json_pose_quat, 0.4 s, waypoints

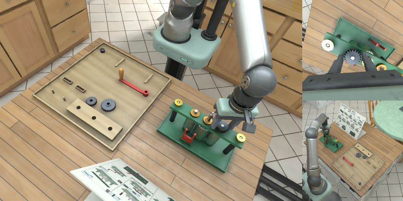R 490 407 152, 0 0 -100, 54 -84 0, 50. Base. Camera 924 331 718, -54 -25 -81, -54 84 10
{"arm": {"position": [0.490, 0.407, 0.152], "rotation": [0.000, 0.960, 0.281, 0.000], "gripper": 0.050}, "base": [0.000, 0.000, 0.000]}

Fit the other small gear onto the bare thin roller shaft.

{"arm": {"position": [0.491, 0.402, 0.181], "rotation": [0.000, 0.961, 0.276, 0.000]}}
